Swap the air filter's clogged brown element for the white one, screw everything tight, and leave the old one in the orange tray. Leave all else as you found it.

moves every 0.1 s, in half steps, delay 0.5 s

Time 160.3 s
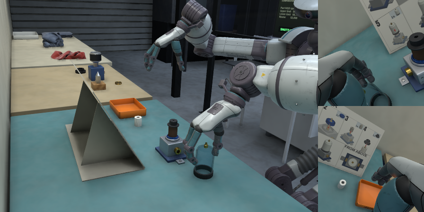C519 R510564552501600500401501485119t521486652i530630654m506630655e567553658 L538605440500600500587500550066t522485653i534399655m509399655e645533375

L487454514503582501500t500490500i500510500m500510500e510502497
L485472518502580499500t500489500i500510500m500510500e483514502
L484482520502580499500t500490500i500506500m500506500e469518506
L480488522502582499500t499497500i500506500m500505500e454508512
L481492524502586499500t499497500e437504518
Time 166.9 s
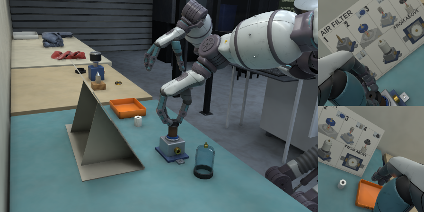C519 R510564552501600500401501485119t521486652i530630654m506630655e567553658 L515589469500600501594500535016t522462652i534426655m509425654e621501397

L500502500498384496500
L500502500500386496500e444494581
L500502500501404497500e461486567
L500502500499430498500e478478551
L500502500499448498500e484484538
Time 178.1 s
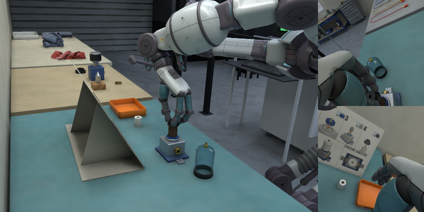C519 R510564553501600500401501485119t521486652i530630654m506630655e567553658 L515589468500600499425501566017t522463653i535428655m508423653e587494442

Lt499505500i499491500m500495501
Lt499503500
Lt499500500m501499501
L500500500500528500500t500499500
L500500500500570500500i500499500e519494469
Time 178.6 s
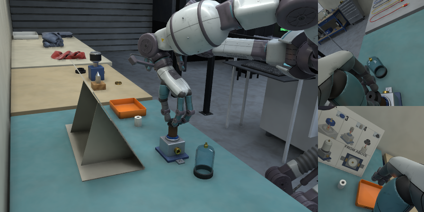C519 R510564552501600500401501485119t521486652i530630654m506630655e567553658 L515589469500600500425500566022t522466653i535425655m508421653e587494441

L501500502500604500500e529512432
L501498502501614502500e536528407
L501500502501616502500e543544392
L501502502501616502500e551552388
L501502502499616503500e560564381
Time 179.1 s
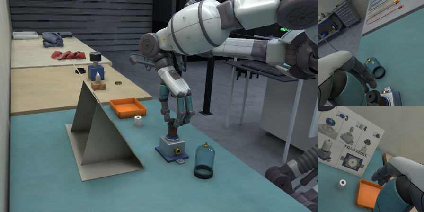C519 R509564552501600500401501485119t521486652i530630654m506630655e567553658 L515589468501600500433501575032t521468653i534417655m509416654e588493441

L501498502502616504500e569572380
L504498500501616502500
L504500498501616502500
L502500499502612504500
L502500499504604503500e581542424
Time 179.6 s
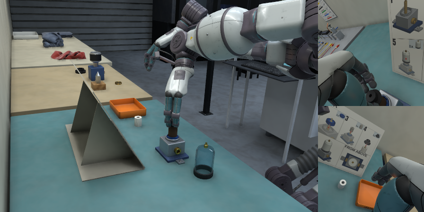C519 R510564552501600500401501485119t521486652i530630654m506630655e567554658 L515589469501600500515500599032t521468653i534416655m509416654e597501420

L501500497503596501500
L502498499503588501500e554528457
L502500499504580500500
L499498498505576502500
L499498498504572500500e517530481
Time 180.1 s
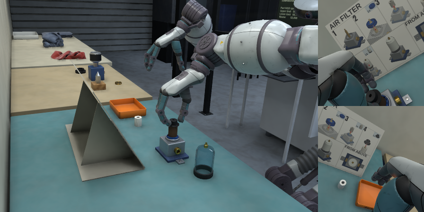C519 R510564552500600500401500485119t521486652i530630654m506630655e567553658 L516589469501600498594500534032t521468653i534416655m509416654e615514395

L499500498503570501500
L499498498503570501500e491564491
Re501498502 L499502498502574499500e477582496
L500504496502578499500
L499502498502580499500
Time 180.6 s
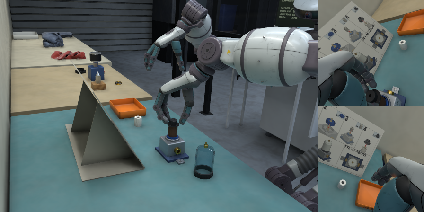C519 R510564553500600500401500485119t521486652i530630654m506630655e567553658 L516589469500600499593499464032t521468653i534416655m509416654e626522386

L499500498501586497500
L498500501501596497500e428522548
L498500501499604498500
L497500499499610498500
L498504501498614496500e403506585
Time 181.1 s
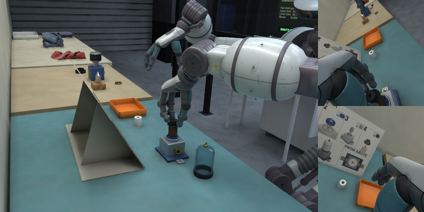C519 R510564552501600500401501485119t521486652i530630654m506630655e567553658 L516589469499600499554500416032t521468653i534416655m509416655e623535385

L496502502498616496500e405484593
L496498502496616497500
L496496502497616499500e426468590
L499500503496614497500e442436586
L499498503495610498500e458402578
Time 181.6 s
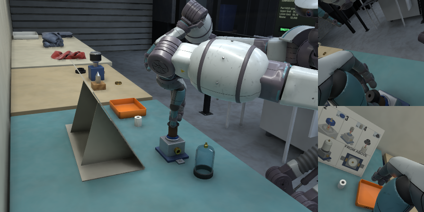C519 R510564552501600500401501485119t521486652i530630654m506630655e568552658 L516589468499600500472500404032t521468653i534416655m509416655e607542396

L497496504496610500500t500497500i500504500m500503500e475382575
L499500503496612500500t500495500i500505500m500505500e485396565
L498494501496594500500i500505500m500505500e495420546
L502498499496554500500t500496500i500506500m500501499
Lt500497500i500506500
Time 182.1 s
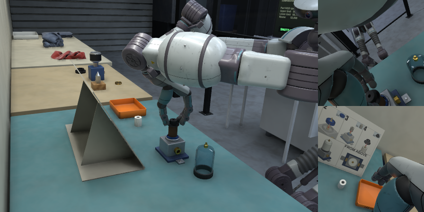C519 R509564552501600500401501485119t521486652i530630654m506630655e567553658 L515589468500600502405500470032t521468653i534416655m509416655e588536416

L499502498t500501500i500506500m500499500
L500502500500480500500i500506500
L500502500500438500500t501499500i500501500e502510492
L500502500500402500500t501492498i499503498m500502499
L500500500502388499500t501485497i498506498m499506498e520514462
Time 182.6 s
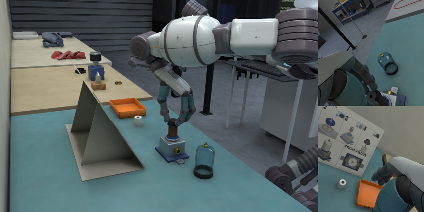C519 R510564553501600500401501485119t521486652i530630654m506630655e567553658 L515589469500600500408500540022t521464653i534424655m509420654e585515428

L502500499502386499500t502481494i498510496m499509496
L502500499503384501500m499509497e545502432
L502502499503384501500t502482495i498511496m500510497e559520413
L502500499504384503500e573538396
L502500499504384503500
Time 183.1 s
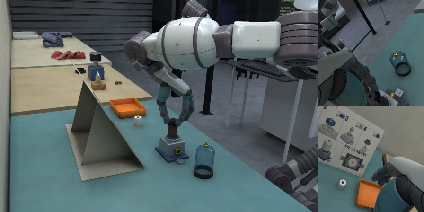C519 R510564552501600500401501485119t521486652i530630654m506630655e567553658 L515589469500600499400500495020t521463653i534426655m509419654e585517427

L500500500504384503500
L501500502502386504500e596482420
L501500502502390504500
L500500500502396504500e583454452
L500502500502410504500
